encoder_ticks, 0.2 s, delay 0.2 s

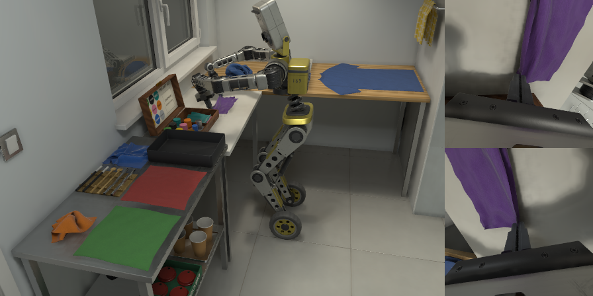R joints 84 37 -97 70 100 -95 -56, 473 -242 26, -34 0 -94, 94 0 -34, 2. L joints 80 2 -91 51 98 -96 -40, 473 7 26, -33 0 -94, -94 0 33, 2. Torso joints 357. Base. Camera -233 2149 959, 25 -84 -48, -96 -26 -5
3000,2466,947,2849,3183,971,1405,2,2963,2070,1010,2633,3165,961,1591,2,357,0,0,2048

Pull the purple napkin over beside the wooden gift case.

2993,2430,950,2776,3182,962,1369,26,2961,2028,1011,2532,3161,949,1532,26,357,0,0,2048
